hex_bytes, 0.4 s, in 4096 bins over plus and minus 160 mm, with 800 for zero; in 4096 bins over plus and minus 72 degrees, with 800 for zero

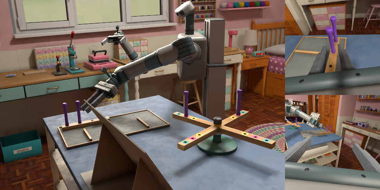R -245 256 2204, -16 10 -98, -98 5 17, 128. L -290 459 1306, -67 49 -55, -64 0 77, 32. Base. Camera 548, -1 29 96, 100 4 0

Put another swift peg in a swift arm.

7FE8048028008008000007FA7FF9B8800800800BF1800800800
